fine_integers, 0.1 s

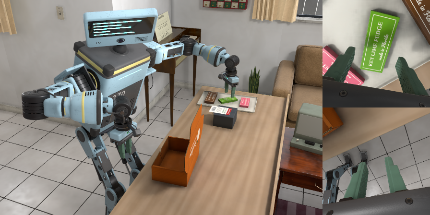R 426 -343 171, 0 0 -100, 6 -100 0, 29. L 410 620 58, 1 0 -100, -83 56 0, 68. Base. Camera 1191 -1085 935, -54 70 -47, 79 61 -2
42587,-34326,17102,-31364,-1014,-30,2913,41017,62009,5809,-14730,27679,7,6800,0,0,0

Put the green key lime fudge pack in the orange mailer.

42595,-34334,17098,-31365,-1012,-29,2913,40500,61553,3661,-14735,27686,-10,6800,-1,-10,-1
